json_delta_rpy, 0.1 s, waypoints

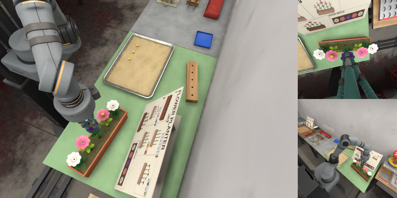R 444 -200 230, 1 0 -100, 51 -86 0, 13. Base. Camera 715 -353 871, -15 45 -88, 93 37 3

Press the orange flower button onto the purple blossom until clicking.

{"arm": {"position": {"x": 0.4, "y": -0.1, "z": 5.3}, "rotation": {"roll": 0.1, "pitch": 0.1, "yaw": -0.5}, "grip": 0.03}, "base": {"forward": 0.0, "left": 0.3, "turn_left": 0.0}}
